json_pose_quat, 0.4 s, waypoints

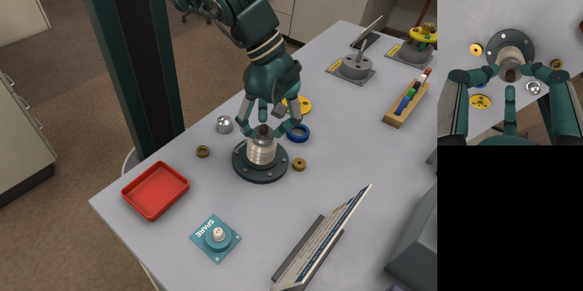R 557 -39 110, 0 0 -100, -93 -38 0, 39, tips 0 -28 153, 24 14 152, -24 14 153. Base. Camera 831 -360 516, -53 40 -74, 62 79 -2
{"arm": {"position": [0.557, -0.039, 0.110], "rotation": [0.001, 0.829, -0.559, -0.001], "gripper": 0.039, "thumb": [0.000, -0.028, 0.153], "index": [0.024, 0.014, 0.152], "middle": [-0.024, 0.014, 0.153]}, "base": [0.000, 0.000, 0.000]}

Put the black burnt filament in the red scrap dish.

{"arm": {"position": [0.557, -0.039, 0.111], "rotation": [0.001, 0.829, -0.559, 0.000], "gripper": 0.030, "thumb": [0.000, -0.022, 0.153], "index": [0.020, 0.012, 0.152], "middle": [-0.020, 0.011, 0.153]}}
